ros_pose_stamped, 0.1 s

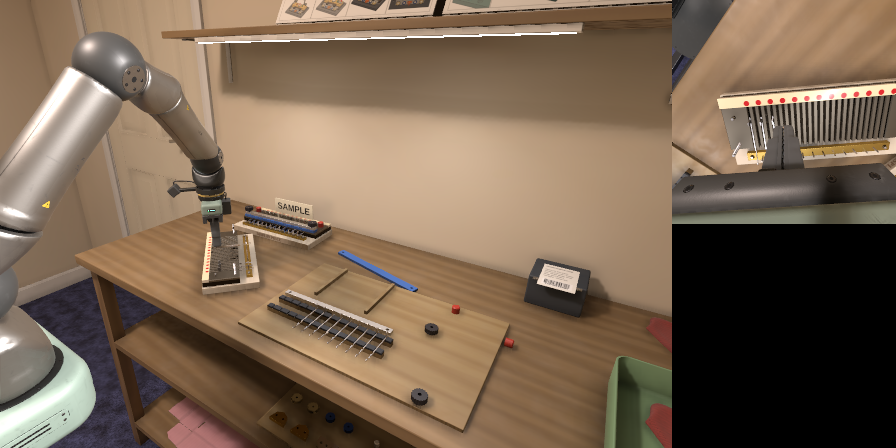R 542 85 900, 0 0 -100, 66 75 0, 1. Base. Camera -67 -711 1343, 76 52 -38, 57 -82 0
pose: {position: {x: 0.5419, y: 0.0848, z: 0.8998}, orientation: {x: -0.353, y: -0.936, z: -0.001, w: 0.000}}
gripper: {position: 0.0006}
base: {forward: 0.0000, left: 0.0000, turn_left: 0.000}

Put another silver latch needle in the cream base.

pose: {position: {x: 0.5412, y: 0.0855, z: 0.8748}, orientation: {x: -0.353, y: -0.936, z: -0.001, w: 0.001}}
gripper: {position: 0.0000}
base: {forward: 0.0000, left: 0.0002, turn_left: 0.000}
